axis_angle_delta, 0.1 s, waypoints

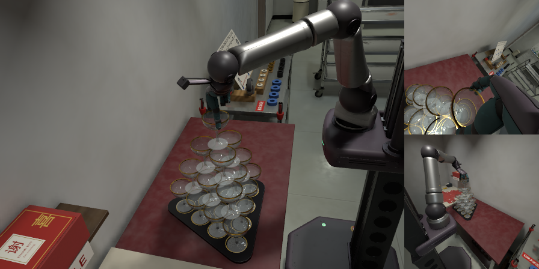R 491 267 430, -1 0 -100, 41 -91 0, 76, tips 15 1 125, 24 92 125, 6 92 125, -10 42 56, -22 42 51. Base. Camera 242 1113 960, 28 -78 -56, -96 -27 -9

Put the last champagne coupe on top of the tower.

position: 0.0 0.0 0.0; gripper: 8.2; thumb: 0.0 -0.5 0.0; index: 0.0 0.4 0.0; middle: 0.0 0.4 0.0; ring: 0.0 -0.1 0.0; little: 0.0 0.0 0.0
base: 0.0 0.0 0.0
